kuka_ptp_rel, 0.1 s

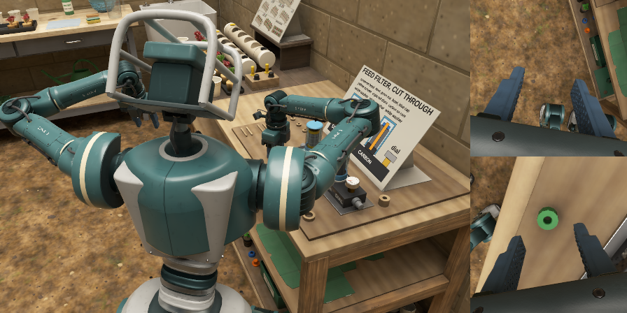R joints 99 32 -105 92 -82 80 -10, 491 -135 87, -1 0 -100, 93 -37 0, 53. L joints 118 69 -95 126 -87 90 57, 406 272 235, 34 0 -94, 0 -100 0, 51. Torso joints 333. Base. Camera -613 -270 834, 81 20 -55, 22 -98 -4

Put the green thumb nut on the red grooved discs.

R: PTP_REL {A1 -0.91, A2 0.04, A3 -0.38, A4 0.03, A5 -0.67, A6 -0.81, A7 0.42}
R: GRIP(43.4)
L: PTP_REL {A1 0.00, A2 -0.06, A3 0.00, A4 -0.02, A5 0.01, A6 0.01, A7 0.03}
